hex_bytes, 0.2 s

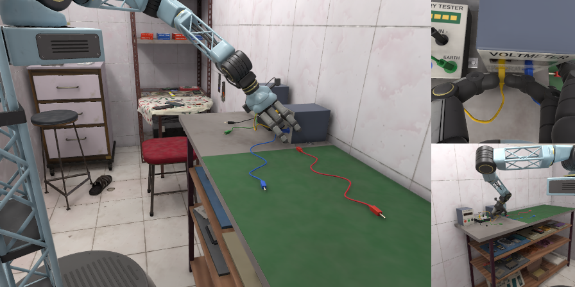R 243 345 1058, 61 78 11, 24 -5 -97, 6, tips 0 -18 158, 30 95 176, 0 12 161, -30 95 176. Camera 1242, 1 37 93, 100 -2 0

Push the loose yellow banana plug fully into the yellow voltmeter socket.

8047FC7F98018007FFF1F8007EF803800800800800814805800800800
